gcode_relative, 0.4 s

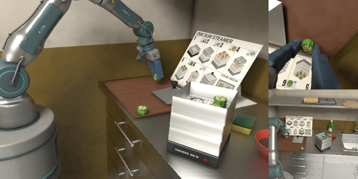R 700 81 58, 33 -1 -94, 2 100 0, 35. Camera 84 -932 446, 41 83 -37, 90 -43 2

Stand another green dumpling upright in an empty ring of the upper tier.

G91 G1 X0.1 Y-0.2 Z2.4 A0.0 B0.0 C0.0 S34.9
